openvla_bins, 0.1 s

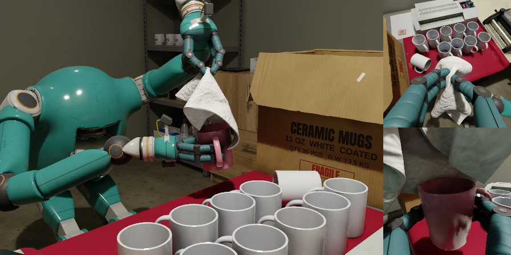R 59 44 931, 100 -5 -1, 0 24 -97, 72, tips 0 -43 145, 12 46 146, -12 46 147. L 41 -131 891, 22 91 -34, -94 10 -34, 0, tips 0 11 146, 12 -3 147, -12 -2 147. Camera 394, -1 -97 -24

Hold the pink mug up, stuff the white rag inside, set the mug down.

128 128 128 128 128 128 116 128 128 128 128 128 128 128 128 128 128 128 128 128 128 128 0 128 128 128 128 128 128 128 128 128
